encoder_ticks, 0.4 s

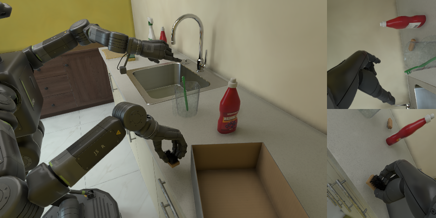R joints 41 72 -29 104 65 -68 0, 486 -432 64, 8 -23 -97, 94 33 0, 22, tips 16 28 124, 21 67 125, 4 64 126, -13 63 122, -28 63 109. L joints 110 1 -98 75 -139 63 -157, 632 -95 258, 73 39 -56, -57 80 -19, 70, tips 15 12 123, 15 -101 125, 7 -44 74, -10 -40 66, -22 -39 59. Torso joints 332. Camera 314 -876 541, 29 80 -53, 93 -37 -6
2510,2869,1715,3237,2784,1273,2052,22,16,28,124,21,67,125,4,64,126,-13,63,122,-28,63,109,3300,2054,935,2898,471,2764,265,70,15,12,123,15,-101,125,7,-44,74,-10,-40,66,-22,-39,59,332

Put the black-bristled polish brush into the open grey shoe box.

2545,2888,1734,3247,2787,1219,2095,8,16,40,121,21,62,124,4,58,123,-12,62,121,-28,63,109,3301,2054,935,2899,471,2764,266,70,15,12,123,15,-105,124,7,-44,74,-10,-40,66,-21,-39,59,332
